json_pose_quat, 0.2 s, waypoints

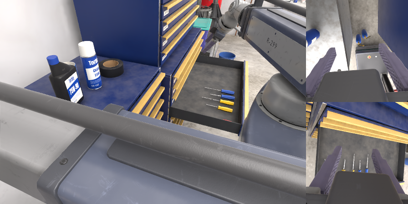R 308 -685 511, 44 -44 -78, -1 -87 49, 56. L 793 169 459, 0 0 -100, 0 -100 0, 80. Camera 220 242 849, 29 -74 -61, -93 -37 0
{"right": {"position": [0.308, -0.685, 0.511], "rotation": [0.245, 0.942, 0.052, 0.221], "gripper": 0.056}, "left": {"position": [0.793, 0.169, 0.459], "rotation": [0.000, -1.000, 0.000, 0.001], "gripper": 0.080}}

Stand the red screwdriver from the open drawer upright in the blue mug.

{"right": {"position": [0.254, -0.713, 0.509], "rotation": [0.244, 0.944, 0.058, 0.214]}, "left": {"position": [0.793, 0.170, 0.459]}}
